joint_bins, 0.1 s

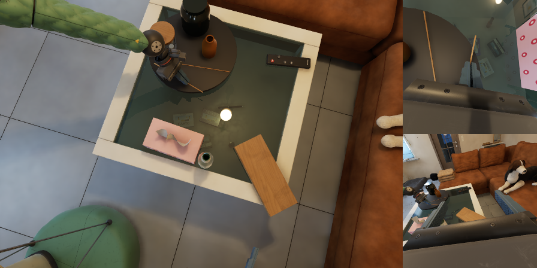R joints 59 63 -71 123 12 -22 -122, 785 -187 864, 78 59 -19, 61 -79 8, 110. L joints 87 55 -126 79 -37 30 -75, 850 444 530, 29 -51 -81, -87 -49 0, 2. Torso joints 501. Camera 717 63 1481, 9 16 -98, 88 -48 0

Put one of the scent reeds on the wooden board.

130 128 127 128 130 128 127 255 132 123 125 130 126 129 132 0 125
